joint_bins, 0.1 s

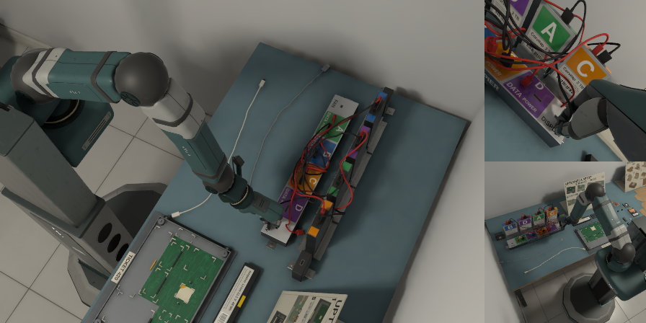R joints 84 57 110 -27 -1, 127 -535 62, 0 -4 -100, 11 -99 4, 0, tips 11 36 125, 16 52 126, 6 45 64. Torso joints 768. Base. Camera -303 -807 1431, 36 28 -89, 49 -87 -7

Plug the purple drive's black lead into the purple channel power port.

128 127 129 128 128 1 128 128 128 128 128 128 128 128 128 128 128 128 128
